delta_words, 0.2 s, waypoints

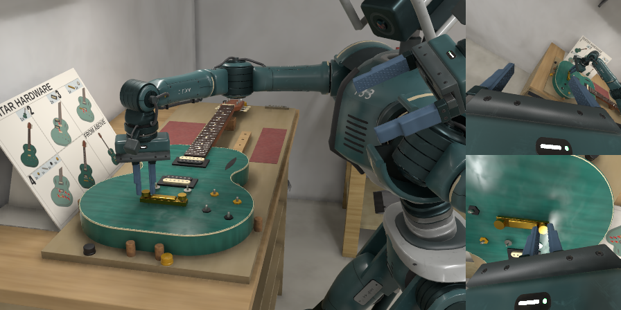R -187 512 1014, 0 100 1, -99 0 -17, 18. L 183 205 645, -88 46 8, -4 -24 97, 110. Base. Camera 616, 0 39 92, 100 -1 0

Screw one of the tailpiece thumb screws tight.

R near 1 cw 27 close 8 L right 0 B500500500
